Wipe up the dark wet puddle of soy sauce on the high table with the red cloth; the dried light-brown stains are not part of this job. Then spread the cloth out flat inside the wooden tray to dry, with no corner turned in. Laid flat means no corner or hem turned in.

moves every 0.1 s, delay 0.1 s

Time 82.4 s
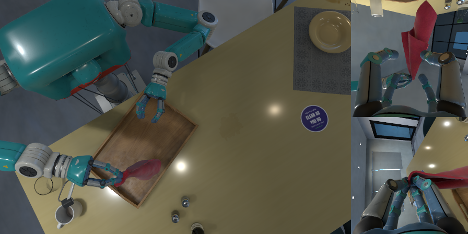C581 R460664231594526478495574568003t500493624i507500624m500510628r493500625e340642260 L477708280472518406571570492055t500534623i534500623m500466623r466500623e530730383

L500499501
hold
hold
hold
hold
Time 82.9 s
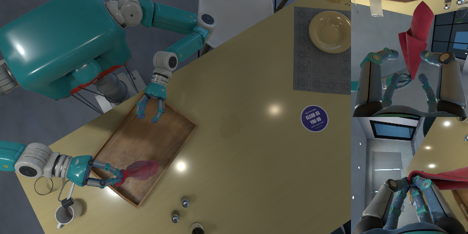C581 R460664231594526478495574568003t500493624i507500624m500510628r493500625e341642260 L477709280472518406571570492055t500534623i534500623m500466623r466500623e529731383

hold
Re499504496
Re497511488
Re496518482
Re496521481
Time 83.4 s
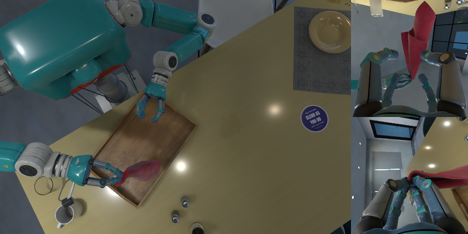C581 R460664232594526478495574567003t500493624i507500623m500510628r493500625e339646255 L477709280472518406571570492055t500534623i534500623m500466623r466500623e529731383

Re497523481
Re499524481
Re500524482
R500499500500499499500e501525483
Re503526484
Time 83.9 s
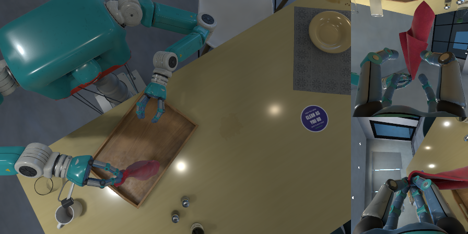C581 R460664231594526478495574567003t500493624i507500623m500510628r493500625e339659246 L477709280472518406571570492055t500534623i534500623m500466623r466500623e529731383

Re504526486
Re506526487
R499498501e507528487
Re509528488
R499499501501501500500e511529490
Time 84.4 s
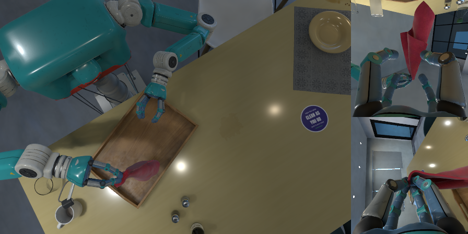C581 R460664232594526479495574567003t500493624i507500623m500510628r493500625e342673239 L477709280472518406571570492055t500534623i534500623m500466623r466500623e529731383

Re512528492
Re514530493
Re514530494
R499499500
Re504508499
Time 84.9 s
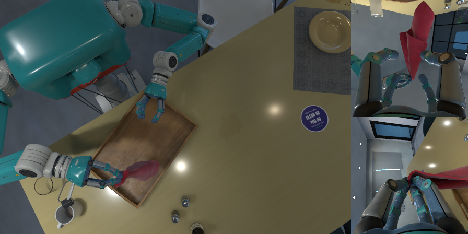C581 R460664231594526478495574568003t500493624i507500624m500510628r493500625e349687235 L477709280472518406571570492055t500534623i534500623m500466623r466500623e529731383

hold
hold
hold
hold
hold
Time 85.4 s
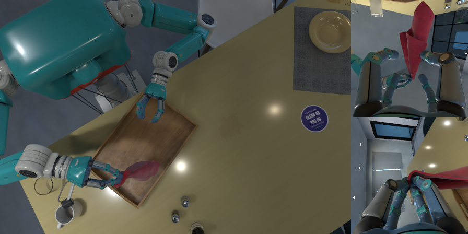C581 R460664231594526478495574567003t500493624i507500623m500510628r493500625e349688235 L477709280472518406571570492055t500534623i534500623m500466623r466500623e529731383

hold
hold
hold
hold
hold
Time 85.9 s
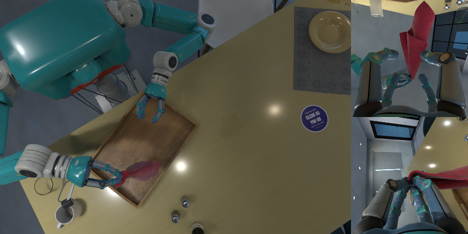C581 R460664231594526478495574567003t500493624i507500623m500510628r493500625e349688235 L477709280472518406571570492055t500534623i534500623m500466623r466500623e529731383

hold
R500498501495499500500
R500499501488497501500
R499499501482496502500
R499498501478495503500
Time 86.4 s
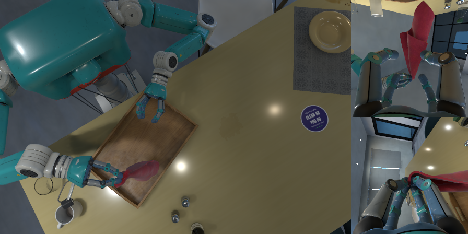C581 R460664231594524478492583555003t500493624i506500623m500510628r493500625e348687235 L477709280472518406571570492055t500534623i534500623m500466623r466500623e529731383

R499498501476495503500
R499499501476495504500
R499499502476494504500
R499499502476494503500
R499498501476494503500
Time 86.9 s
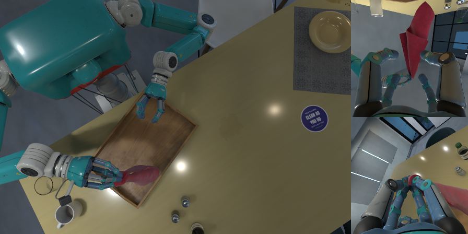C581 R460664232595521478482598512004t500493625i506500623m500510628r494500624e346685235 L477709280472518406571570492055t500534623i534500623m500466623r466500623e529731383

R499498500476494503500
R499499501476495503500t500531475
R500499502477495503500i464500465
R500498501480495503500
R499498500485497502500
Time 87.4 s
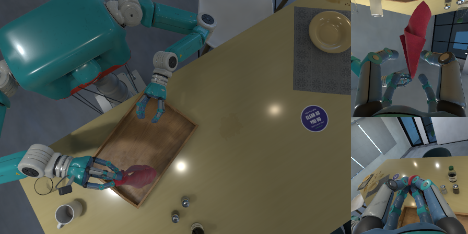C581 R460664231596518479476592469005t500492625i505500623m500510628r494500624e343683236 L477709280472518406571570492055t500534623i534500623m500466623r466500623e529731383

R499499501492498501500
hold
hold
hold
R499498501
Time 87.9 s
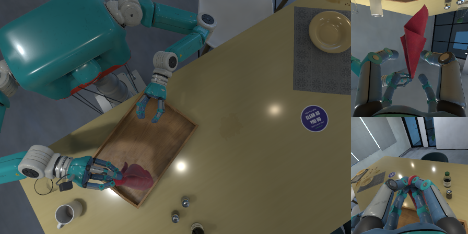C581 R460664231596517479476589462005t500492625i505500623m500510628r494500624e343682236 L477709280472518406571570492055t500534623i534500623m500466623r466500623e529731383

hold
hold
hold
hold
hold
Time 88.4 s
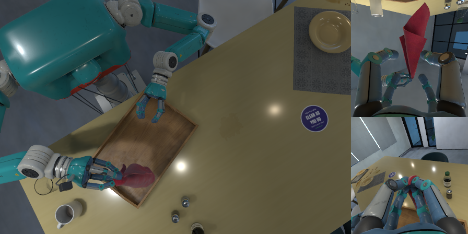C581 R460664231596517480476589462005t500492625i505500623m500510628r494500624e343682236 L477709280472518406571570492055t500534623i534500623m500466623r466500623e529731383

hold
hold
hold
hold
hold
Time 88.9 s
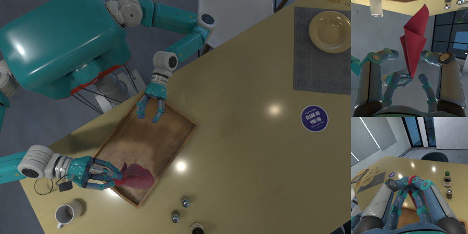C581 R460664231596517480476589462005t500492625i505500623m500510628r494500624e343682236 L477709280472518406571570492055t500534623i534500623m500466623r466500623e529731383

hold
hold
hold
hold
hold
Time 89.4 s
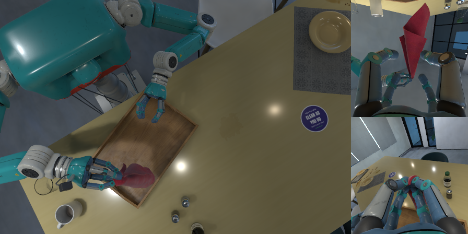C581 R460664231596517480476589462005t500492625i505500623m500510628r494500624e343682236 L477709280472518406571570492055t500534623i534500623m500466623r466500623e529731383

hold
hold
hold
hold
hold
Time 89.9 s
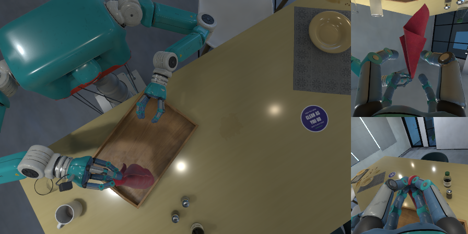C581 R460664231596517480476589462005t500492625i505500623m500510628r494500624e343682236 L477709280472518406571570492055t500534623i534500623m500466623r466500623e529731383

hold
hold
hold
hold
hold
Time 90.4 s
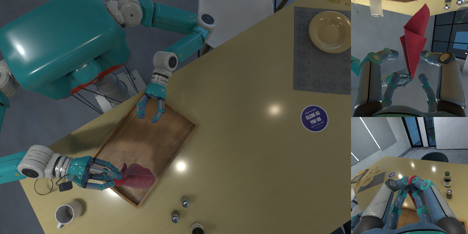C581 R460664231596517480476589462005t500492625i505500623m500510628r494500624e343682236 L477709280472518406571570492055t500534623i534500623m500466623r466500623e529731383

hold
hold
R499499501507501499500
R499499501516502498500
R500498501524503497500
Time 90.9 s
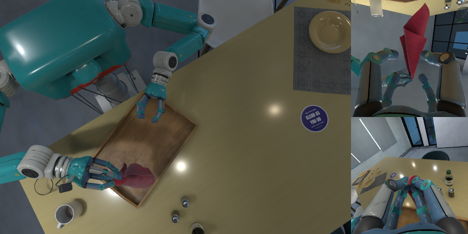C581 R460664231596518480477593473005t500492625i505500623m500510628r494500624e343683236 L477709280472518406571570492055t500534623i534500623m500466623r466500623e529731383

R500498501529504496500
R499498500531505495500
R499498500532505495500
R499498501532505495500
R499499501532504496500
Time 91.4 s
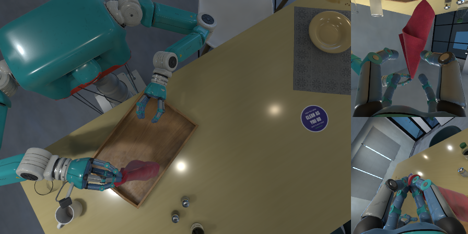C581 R460664231596520483486594530004t500492625i506500623m500510628r494500624e346687235 L477709280472518406571570492055t500534623i534500623m500466623r466500623e529731383

R499499500532504496500
R499498500533505495500
R500498501532505496500
R500498501532505498500i463500464
R500498501532505499500
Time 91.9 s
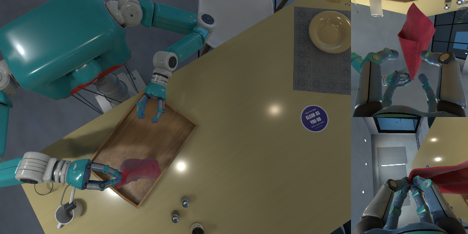C581 R460664231597522487497561580002t500493624i507500623m500509628r494500624e348690235 L477709280472518406571570492055t500534623i534500623m500466623r466500623e529731383

R499498501532505498500
R499498501532506498500
R499499500532506499500
R499499500533505499500
R499499500532505498500
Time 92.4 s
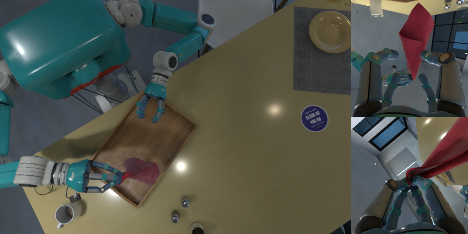C581 R460664231596526492507504600001t500494624i507500623m500508627r494500624e351693235 L477709280472518406571570492055t500534623i534500623m500466623r466500623e529731383

R499499501526504498500m500455456
R500498501519503499500
R500498501510502500500
hold
hold
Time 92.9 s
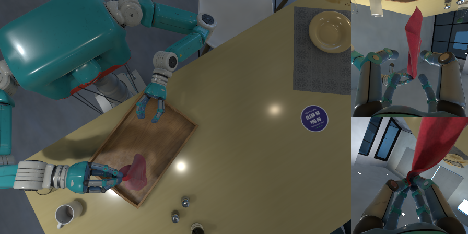C581 R460664231596526494512475596000t500494624i508500623m500508627r494500625e352694235 L477709280472518406571570492055t500534623i534500623m500466623r466500623e529731383

hold
hold
hold
hold
hold
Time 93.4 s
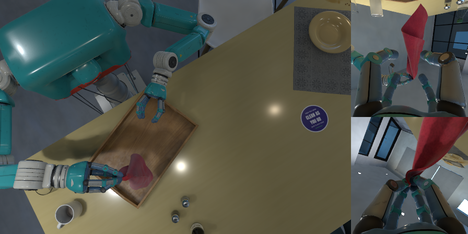C581 R460664231596526494512475596000t500495624i508500623m500508627r494500624e352694235 L477709280472518406571570492055t500534623i534500623m500466623r466500623e529731383

hold
hold
hold
hold
hold
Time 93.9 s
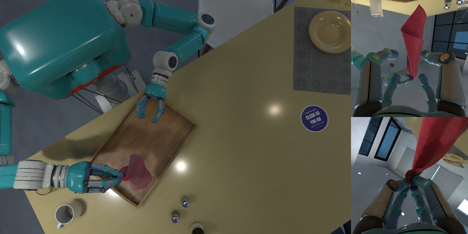C581 R460664231596526494512475596000t500494624i508500623m500508627r494500624e352694235 L477709280472518406571570492055t500534623i534500623m500466623r466500623e529731383

hold
hold
hold
hold
hold
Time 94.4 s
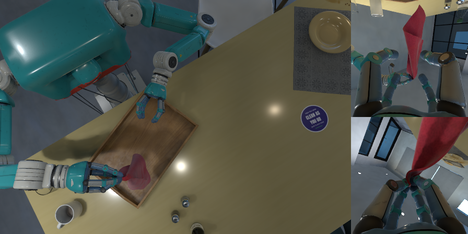C581 R460664231596526494512475596000t500495624i508500623m500508627r494500625e352694235 L477709280472518406571570492055t500534623i534500623m500466623r466500623e529731383

hold
hold
hold
hold
hold
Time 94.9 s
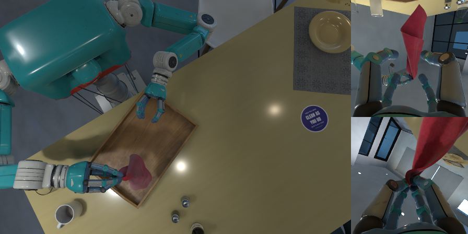C581 R460664231596526494512475596000t500494624i508500623m500508627r494500625e352694235 L477709280472518406571570492055t500534623i534500623m500466623r466500623e529731383

hold
hold
hold
hold
hold
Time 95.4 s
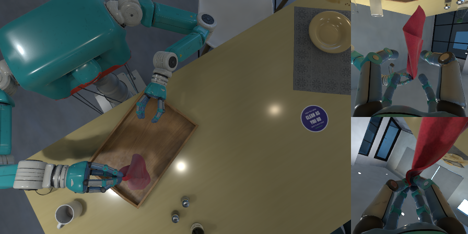C581 R460664231596526494512475596000t500495624i508500623m500508627r494500625e352694235 L477709280472518406571570492055t500534623i534500623m500466623r466500623e529731383

hold
hold
hold
hold
hold
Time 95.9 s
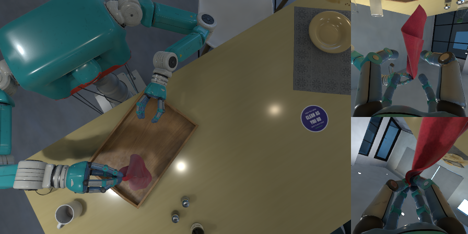C581 R460664231596526494512475596000t500495624i507500623m500508627r494500625e352694235 L477709280472518406571570492055t500534623i534500623m500466623r466500623e529731383

hold
hold
hold
hold
hold
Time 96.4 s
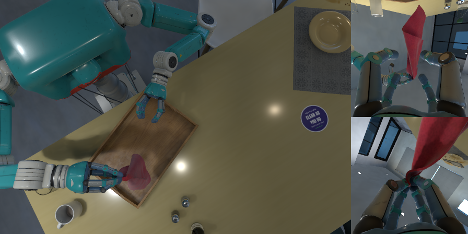C581 R460664231596526494512475596000t500494624i507500623m500508627r494500625e352694235 L477709280472518406571570492055t500534623i534500623m500466623r466500623e529731383

hold
hold
hold
hold
hold
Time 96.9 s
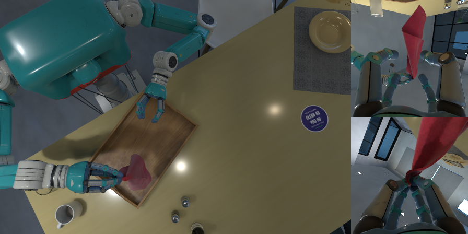C581 R460664231596526494512475596000t500495624i507500623m500508627r494500625e352694235 L477709280472518406571570492055t500534623i534500623m500466623r466500623e529731383

hold
hold
hold
hold
hold
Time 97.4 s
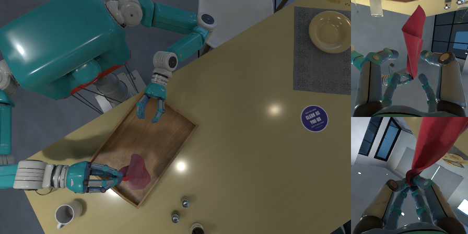C581 R460664231596526494512475596000t500494624i507500623m500508627r494500625e352694235 L477709280472518406571570492055t500534623i534500623m500466623r466500623e529731383

hold
hold
hold
hold
hold
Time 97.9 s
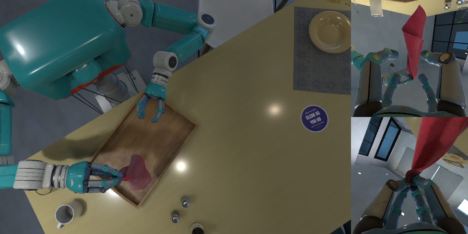C581 R460664231596526494512475596000t500494624i507500623m500508627r494500625e352694235 L477709280472518406571570492055t500534623i534500623m500466623r466500623e529731383

hold
hold
hold
hold
hold
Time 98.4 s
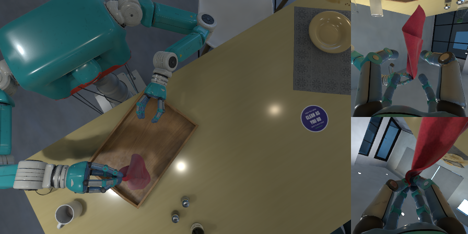C581 R460664231596526494512475596000t500494624i507500623m500508627r494500625e352694235 L477709280472518406571570492055t500534623i534500623m500466623r466500623e529731383

hold
hold
hold
hold
hold
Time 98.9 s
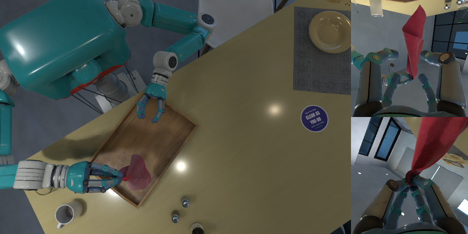C581 R460664231596526494512475596000t500494624i507500623m500508627r494500625e352694235 L477709280472518406571570492055t500534623i534500623m500466623r466500623e529731383

hold
hold
hold
hold
hold
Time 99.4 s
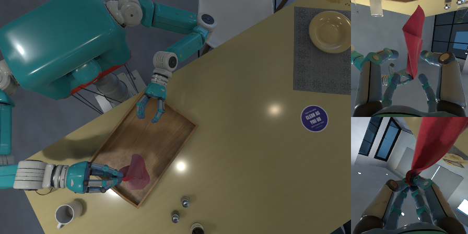C581 R460664231596526494512475596000t500494624i507500623m500508627r494500625e352694235 L477709280472518406571570492055t500534623i534500623m500466623r466500623e529731383

hold
hold
hold
hold
hold
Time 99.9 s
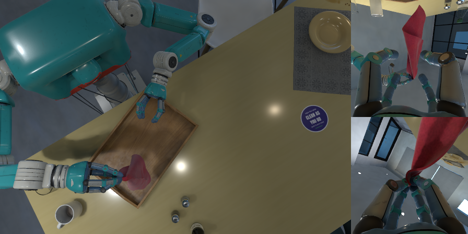C581 R460664231596526494512475596000t500494624i507500623m500508627r494500625e352694235 L477709280472518406571570492055t500534623i534500623m500466623r466500623e529731383

hold
hold
hold
hold
hold
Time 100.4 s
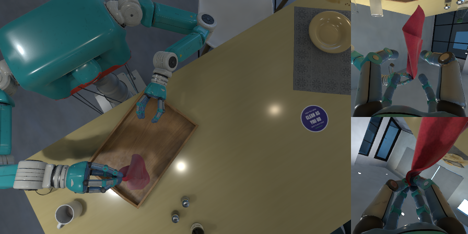C581 R460664231596526494512475596000t500494624i507500623m500508627r494500625e352694235 L477709280472518406571570492055t500534623i534500623m500466623r466500623e529731383

hold
hold
hold
hold
hold
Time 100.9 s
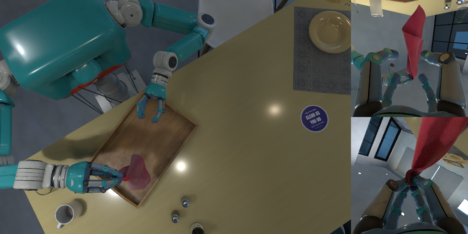C581 R460664231596526494512475596000t500494624i507500623m500508627r494500625e352694235 L477709280472518406571570492055t500534623i534500623m500466623r466500623e529731383

hold
hold
hold
hold
hold
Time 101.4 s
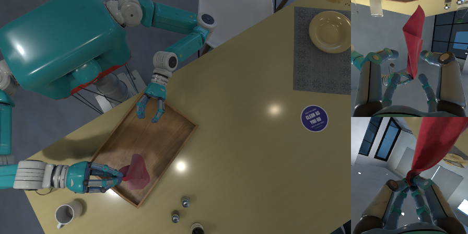C581 R460664231596526494512475596000t500494624i507500623m500508627r494500625e352694235 L477709280472518406571570492055t500534623i534500623m500466623r466500623e529731383

hold
hold
hold
hold
hold
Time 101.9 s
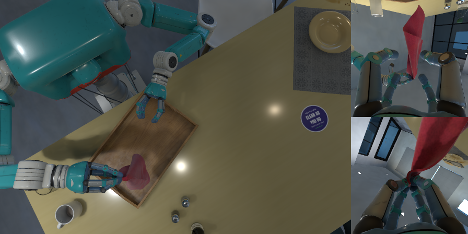C581 R460664231596526494512475596000t500494624i507500623m500508627r494500624e352694235 L477709280472518406571570492055t500534623i534500623m500466623r466500623e529731383

hold
hold
hold
hold
hold
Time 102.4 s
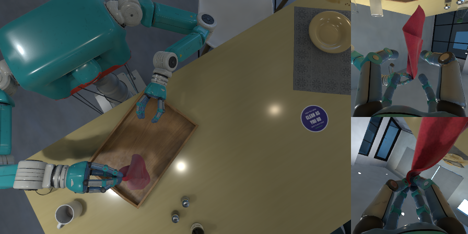C581 R460664231596526494512475596000t500494624i507500623m500508627r494500624e352694235 L477709280472518406571570492055t500534623i534500623m500466623r466500623e529731383

hold
hold
hold
hold
hold
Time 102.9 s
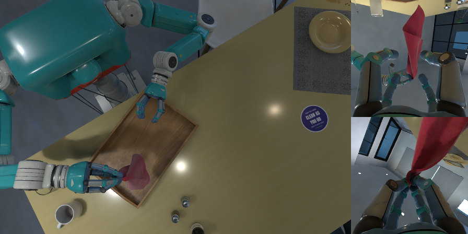C581 R460664231596526494512475596000t500494624i507500623m500508627r494500624e352694235 L477709280472518406571570492055t500534623i534500623m500466623r466500623e529731383

hold
hold
hold
R498498502503502502500
R497497503505504506500
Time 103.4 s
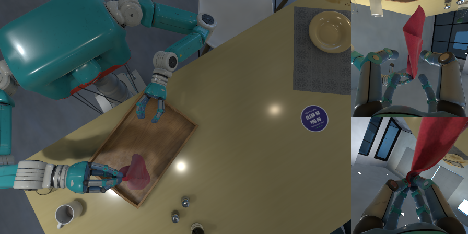C581 R460664231596527494514474595000t500494624i507500623m500508627r494500624e352693235 L477709280472518406571570492055t500534623i534500623m500466623r466500623e529731383

R496497505507506509500
R495497505509508512500
R495497505510509513500
R495497505510509513500
R496498505510509513500
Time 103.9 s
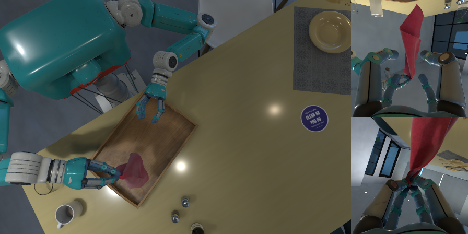C581 R458664233587548487533463587000t500494624i508500623m500508627r494500624e355683237 L477709280472518406571570492055t500534623i534500623m500466623r466500623e529731383

R495497505510509513500
R495497504510509513500
R495497504509509513500
R495497505509509513500
R496497505509509512500
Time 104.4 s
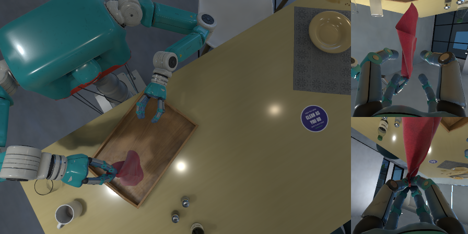C581 R455663235570570485556460572000t500494624i508500624m500508627r494500624e362672243 L477709280472518406571570492055t500534623i534500623m500466623r466500623e529731383

R496498504508507510500
R497498503506505508500
R498498502503503504500
hold
hold
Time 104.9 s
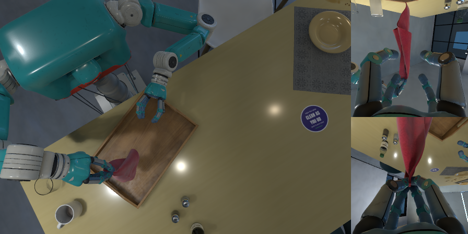C581 R454663236560579486566460563000t500494624i508500624m500508627r494500624e366667247 L477709280472518406571570492055t500534623i534500623m500466623r466500623e529731383

hold
hold
R499498501
hold
hold
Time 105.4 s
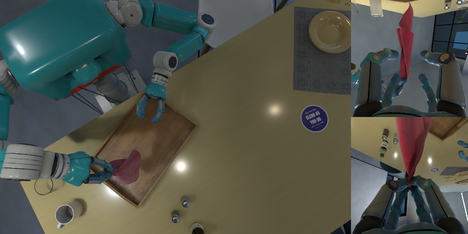C581 R453663236560579486566460563000t500494624i508500624m500508627r494500624e366667247 L477709280472518406571570492055t500534623i534500623m500466623r466500623e529731383

hold
hold
hold
hold
hold
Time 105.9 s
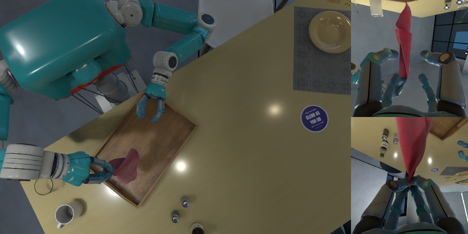C581 R453663236560579486566460563000t500494624i508500624m500508627r494500624e366667247 L477709280472518406571570492055t500534623i534500623m500466623r466500623e529731383

hold
hold
hold
hold
hold
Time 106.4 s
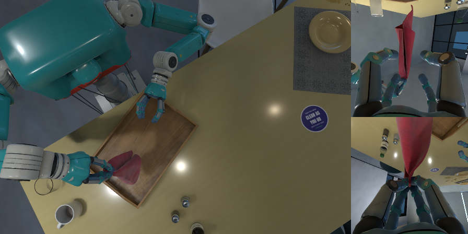C581 R453663236560579486566460563000t500494624i508500624m500508627r494500624e366667247 L477709280472518406571570492055t500534623i534500623m500466623r466500623e529731383

hold
hold
hold
hold
hold
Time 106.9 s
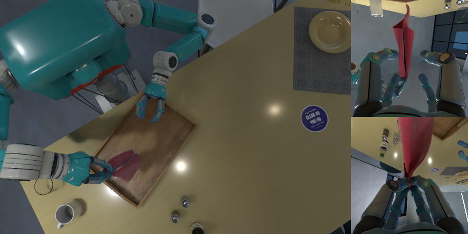C581 R453663236560579486566460563000t500494624i508500624m500508627r494500624e366667247 L477709280472518406571570492055t500534623i534500623m500466623r466500623e529731383

hold
hold
hold
hold
hold
